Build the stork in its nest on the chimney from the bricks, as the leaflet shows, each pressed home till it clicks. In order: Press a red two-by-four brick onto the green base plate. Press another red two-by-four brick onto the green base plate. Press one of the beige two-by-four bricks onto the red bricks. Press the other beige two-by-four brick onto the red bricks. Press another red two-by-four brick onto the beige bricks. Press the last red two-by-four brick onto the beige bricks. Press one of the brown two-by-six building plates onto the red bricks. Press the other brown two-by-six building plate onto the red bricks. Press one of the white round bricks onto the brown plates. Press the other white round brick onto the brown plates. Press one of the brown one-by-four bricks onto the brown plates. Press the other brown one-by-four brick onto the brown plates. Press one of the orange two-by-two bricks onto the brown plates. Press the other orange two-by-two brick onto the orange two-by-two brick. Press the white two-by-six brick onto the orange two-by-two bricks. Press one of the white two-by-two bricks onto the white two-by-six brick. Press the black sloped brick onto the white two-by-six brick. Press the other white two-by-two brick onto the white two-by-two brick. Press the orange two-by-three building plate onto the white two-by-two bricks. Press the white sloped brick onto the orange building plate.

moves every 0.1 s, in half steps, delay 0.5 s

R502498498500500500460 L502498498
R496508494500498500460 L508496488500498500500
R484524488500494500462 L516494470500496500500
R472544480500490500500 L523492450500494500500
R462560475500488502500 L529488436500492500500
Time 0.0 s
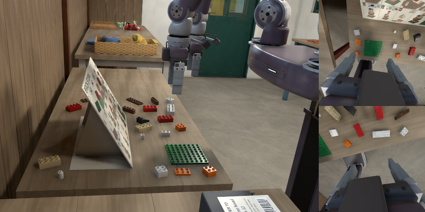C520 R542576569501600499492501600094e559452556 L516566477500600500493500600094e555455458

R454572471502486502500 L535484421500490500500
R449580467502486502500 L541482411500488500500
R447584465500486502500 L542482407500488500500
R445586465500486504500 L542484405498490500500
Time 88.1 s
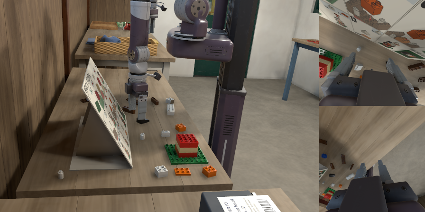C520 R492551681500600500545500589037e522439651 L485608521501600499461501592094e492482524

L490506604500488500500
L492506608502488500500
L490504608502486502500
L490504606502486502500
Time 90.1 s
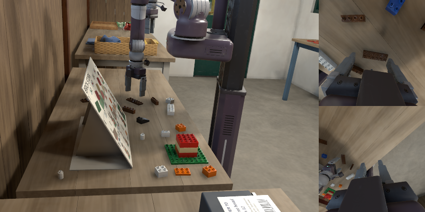C520 R491551681500600500545500589037e522439650 L478615607500600499429500571094e485489600

hold
hold
L502498498
hold
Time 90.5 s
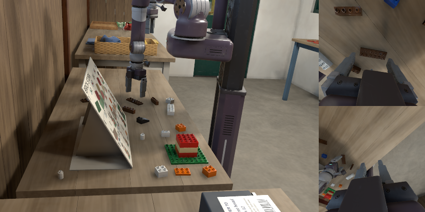C520 R492551681500600500545500589037e522439651 L478617610500600499429500571094e485491601

L502498498
hold
L502498498
hold
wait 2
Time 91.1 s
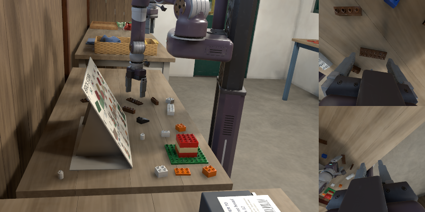C520 R491551681500600500545500589037e522439651 L478617610500600500429500571094e485491601

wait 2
L500498498
L498498500502500502500
hold
L500498500
L500498502
L500498502502500502500
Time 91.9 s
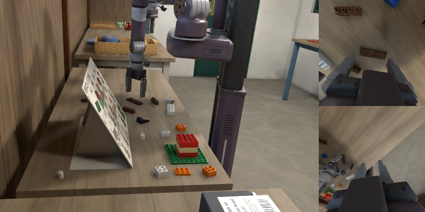C520 R491551681500600500545500589037e522439651 L478617610500600500429500571094e485491601

L500500502
L500500502
L502498502502500502500
hold
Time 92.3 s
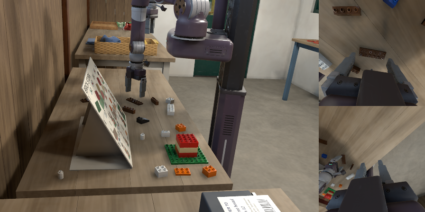C520 R491551681500600500545500589037e522439651 L478617610499600500429499571094e484491601

L502498502502500500500
L504500502
hold
L504498498
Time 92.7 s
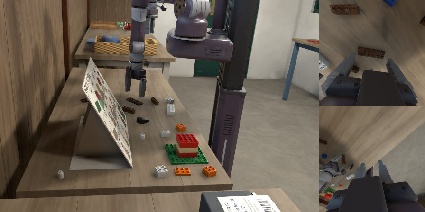C520 R491551681500600500545500589037e522439651 L478617611499600502429498571094e485491601

L504498498500500498500
L504500498
L504500496
hold
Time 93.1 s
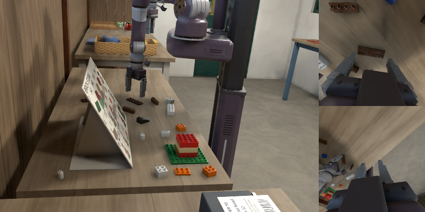C520 R491551681500600500545500589037e522439651 L478617612498600502429497571094e485491601

L502498496e500502498
L502498496e504500496
L502498496e502500498
Re500498500 L502500496498500500500e504502492
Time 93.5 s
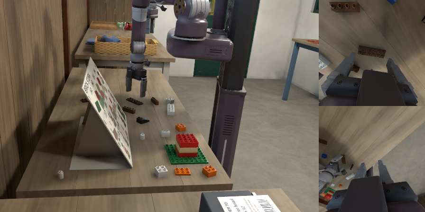C520 R491551681500600500545500589037e522439651 L479617612499600502429498571094e485491602

L502500496e504502500
Re500502500 Le502498498
L500498498
hold
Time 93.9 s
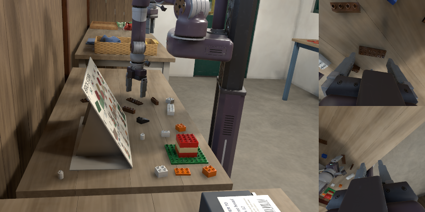C520 R491551681500600500545500589037e522438651 L479617611499600502429498571094e485491602

hold
hold
hold
L502498498
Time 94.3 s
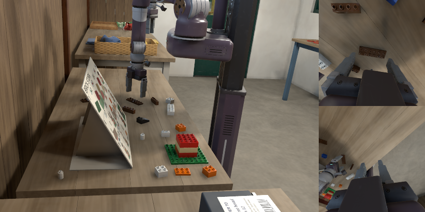C520 R491551681500600500545500589037e522439651 L479617611499600501429498571094e485491602

L504498494
L504498492
hold
hold
L502500498
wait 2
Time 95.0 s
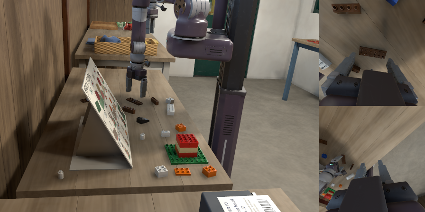C520 R491551681500600500545500589037e522439651 L479617610499600501429498571094e485491601

hold
L500498498
hold
L500498498
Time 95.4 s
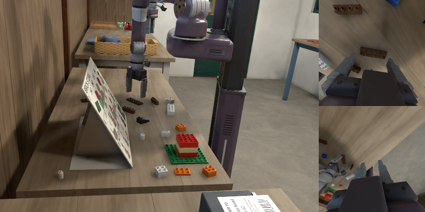C520 R491551681500600500545500589037e522439651 L479617610499600501429498571094e485491601

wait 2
L488496502504500498500
L480494502508500492500
L476494498506504488500
L460492499504524488500
Re516520484 L442490499504548492500e463502461
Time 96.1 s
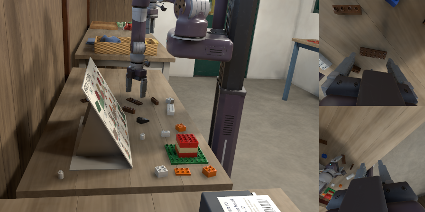C520 R491551681500600500545500589037e522439651 L479617610499600501429498571094e485491601

L428490497502570498500e467506457
L410482487502596504500
L392474478500614510500
L392486480498610514500
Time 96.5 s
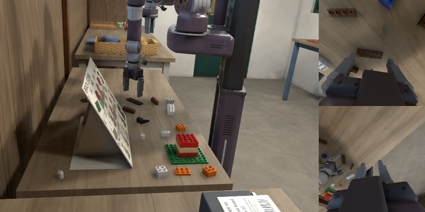C520 R491551681500600500545500589037e518435654 L473615610503600507434497575094e478490598

L412502487498594512500
L422504491498590510500
L422506491496590510500
L424508491494586508500
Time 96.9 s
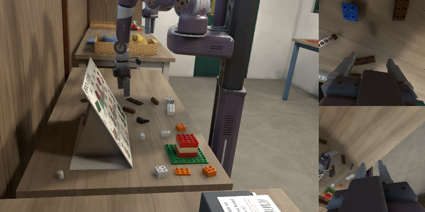C520 R492550681500600500545500589037e523440649 L458614609506600507486494599094e471491590

L434510491496574506500
L446510495500554504500
L464508497500530502500
Re490490510 L480504498e492514500
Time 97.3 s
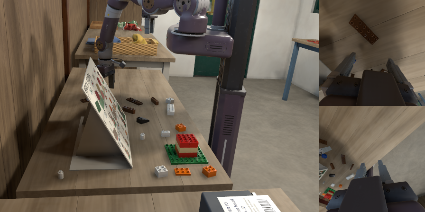C520 R491551681500600500545500589037e523440649 L441614607503600503546496589094e467496585

hold
L500498500
hold
hold
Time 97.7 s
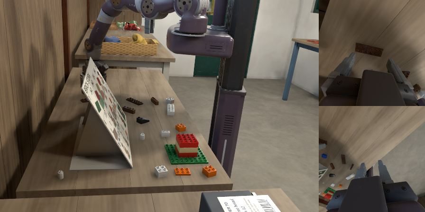C520 R491551681500600500545500589037e523440649 L426617606501600500583500556094e463507581

hold
hold
hold
hold
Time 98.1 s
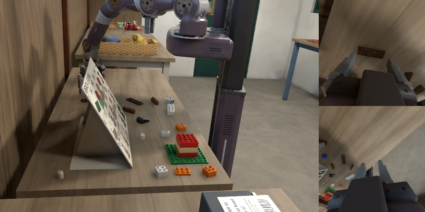C520 R491551681500600500545500589037e522439650 L425617606500600500583500556094e463507581

hold
L500498502
L498498504
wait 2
L498510498
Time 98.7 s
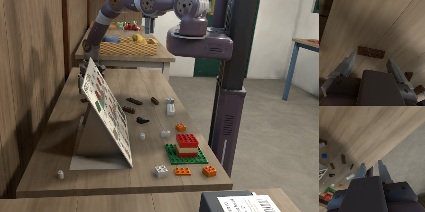C520 R491551681500600500545500589037e522439651 L425617606500600500583500556094e463507581

L496522498
L498530498
L500530498
L502524498
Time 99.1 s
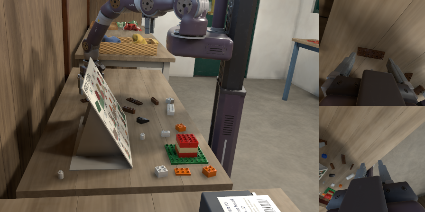C520 R491551681500600500545500589037e522439651 L425617607500600500583500556094e463508581

L502514498
hold
hold
hold
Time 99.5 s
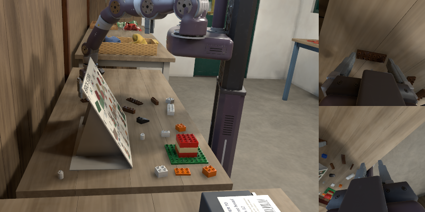C520 R491551681500600500545500589037e522439651 L424623607500600500583500556094e463515581

L502498498500502500460
L502498498500502500460
L502498498500500500460
L500498498500500500490
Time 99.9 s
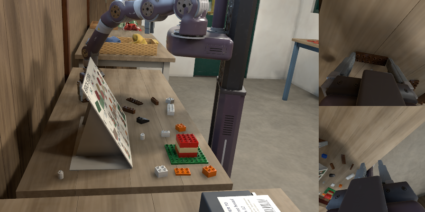C520 R491551681500600500545500589037e522439651 L424625607500600500583500556094e463518581

L500498498502500500490
L502498498502500500490
hold
hold
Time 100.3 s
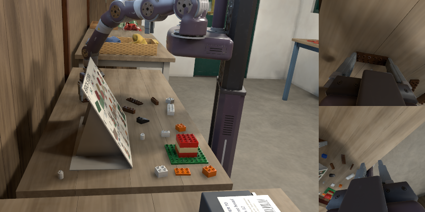C520 R491551681500600500545500589037e522439651 L424625607500600500583500555089e463517581

hold
hold
L510482492
L522464484500498502500
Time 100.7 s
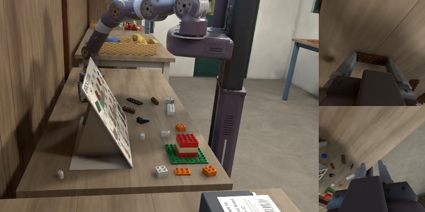C520 R491551681500600500545500589037e522439651 L424625607500600500583500555088e463517581

L536450473500494500500
L547442463498490498500
L559434455498486498500
L565432449500482498500
L567432447500482498500
L569432447498480498500
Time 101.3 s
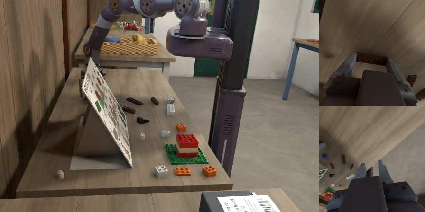C520 R491551681500600500545500589037e522439651 L428619603499600501582500557088e462506581

L569434449498480498500
L569434447500482498500
L567434443500480498500
L565438439498480496500
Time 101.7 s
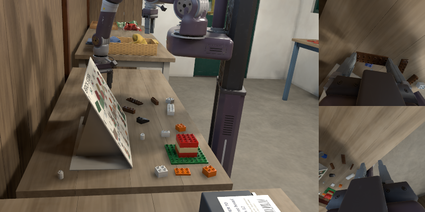C520 R492551681500600500545500589037e522439651 L441605593499600501575500567088e465484578

L561446429498480496500
L553458417498480498500
L542472405500480498500
L532484399500482498500
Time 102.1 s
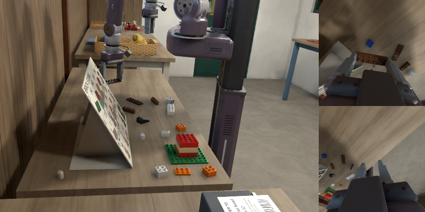C520 R492551681500600500545500589037e522439651 L456591582498600501564500577088e470466573

L522496396500482498500
L514504394498480500500
L516508394498480500500
L522510394498480500500
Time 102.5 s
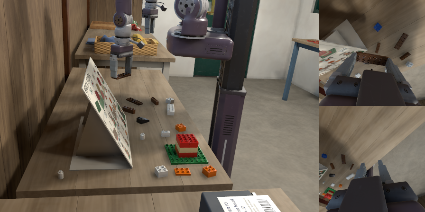C520 R492551681500600500545500589037e522439651 L466582567499600500553500585088e474457565

L532514397496480500500
L542518403496480500500
L555522411498480500500
L567524419498480500500
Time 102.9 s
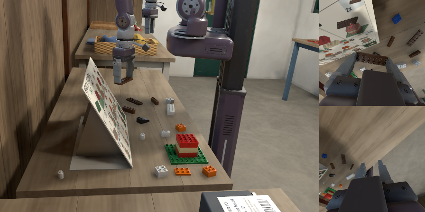C520 R491551681500600500545500589037e522439651 L471582542500600501539499592088e469456541

L575526427496480500500
L583526433496480500500
L585528437498480498500
L585528439498480498500
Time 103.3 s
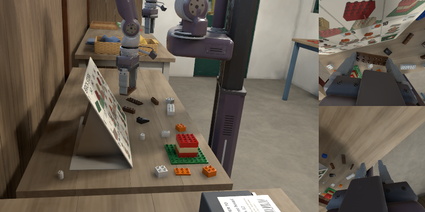C520 R491551681500600500545500589037e522439651 L478586523500600501526499596088e469459523

L583528439498480498500
L583528439498480498500
L583528439498480498500
Re500498500 L583528441498482498500e625518464
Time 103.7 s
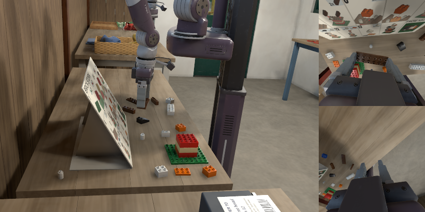C520 R491551681500600500545500589037e522439651 L496592506499600501510499600088e481469490

L573528449498484498500
L559524459500488498500
L542520469500492498500
L524516482
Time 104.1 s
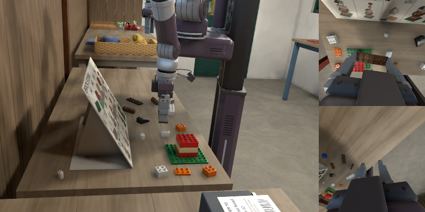C520 R492551681500600500545500589037e522439651 L514599492499600501495499600088e507476470

L510510492498500498500
hold
hold
hold
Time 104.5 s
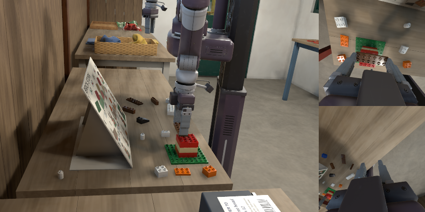C520 R492550681500600500545500589037e522438651 L526604483499600501486499599088e524479467

hold
hold
L498498502
hold
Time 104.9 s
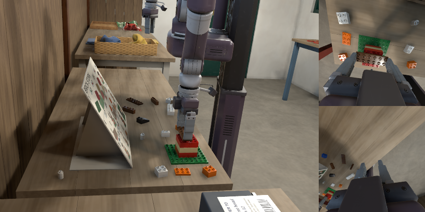C520 R492551681500600500545500589037e522438651 L528606482500600500486500599088e528481466

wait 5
L498504504
L496510506500498500500
L496512504
L498510502
L500508502
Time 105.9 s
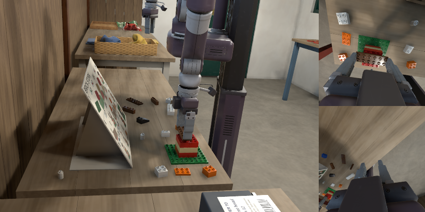C520 R492551681500600500545500589037e522438651 L528606482500600500486500599088e527481466

L500508502
hold
hold
hold
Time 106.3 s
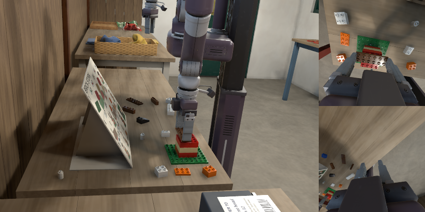C520 R492551681500600500545500589037e522438651 L527608483500600500485500599088e527484465

hold
hold
L500514502
L500526502
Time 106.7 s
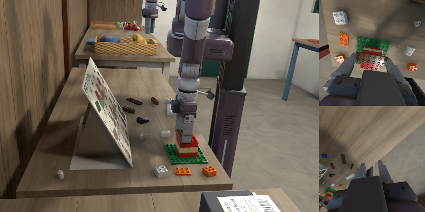C520 R492551681500600500545500589037e522438651 L527609483500600500485500599088e526485465

L500526502
L500518502
L500510502
L500504502
L500502502
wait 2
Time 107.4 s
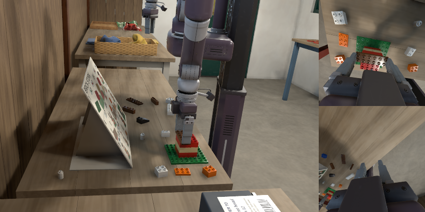C520 R492551681500600500545500589037e522438651 L527610483500600500485500599089e526486465

L500502502500500500510
hold
L500502502
hold
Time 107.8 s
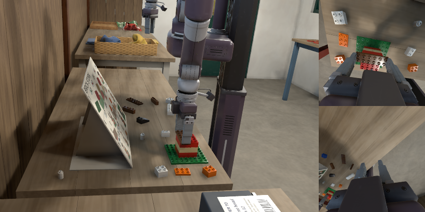C520 R492551681500600500545500589037e522439651 L527610483500600500485500599089e527486465

hold
hold
L496482504
L488466510
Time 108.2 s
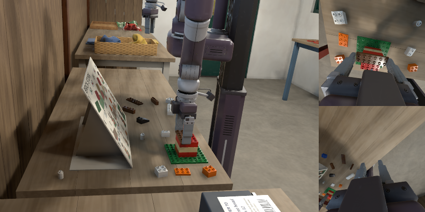C520 R492551681500600500545500589037e522438651 L527610483500600500485500599094e527486465

L466466525500498500500
L447476541500494500500
L431494553500490500500
L423512561500486500500
L421522563500486500500
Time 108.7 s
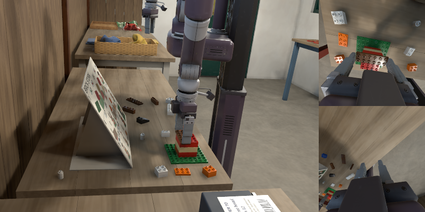C520 R492550681500600500545500589037e522439651 L527609483500600500485499599094e526484465

L423526565500486502500
L427526571502486504500
L435524577502486502500
L447520585502488502500
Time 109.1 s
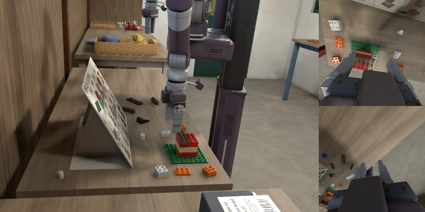C520 R492550681500600500545500589037e522438651 L514604493500600500479500598094e502483473

L460514593502488502500
L470510599502486502500
L480508602502486502500
L484504602502486502500
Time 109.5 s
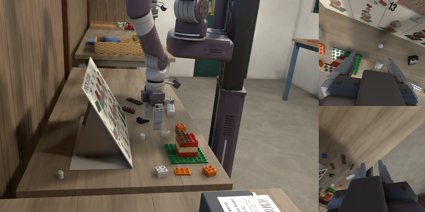C520 R491551681500600500545500589037e522438651 L497610507501600500468501595094e474490492

L488502602502488502500
L490502604504488502500
L490502602504486502500
L490500602502486500500
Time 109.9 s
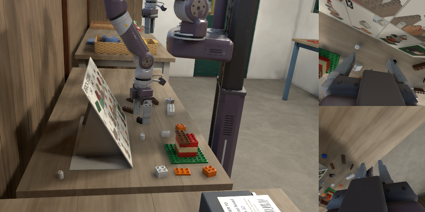C520 R491551681500600500545500589037e522438651 L489613528501600499459501591094e458494526

L490500602502488500500
L490500602504488500500
L488502602504486500500
L488502604502486500500
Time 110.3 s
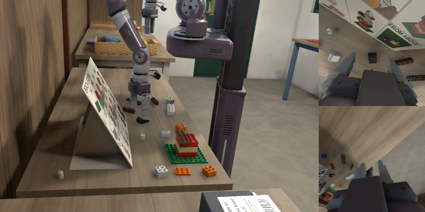C520 R491551681500600500545500589037e522438651 L486614547500600499451501587094e459493554

L488500602502486500500
L488500602502486500500
L490502600502486500500
L489504586502490500500
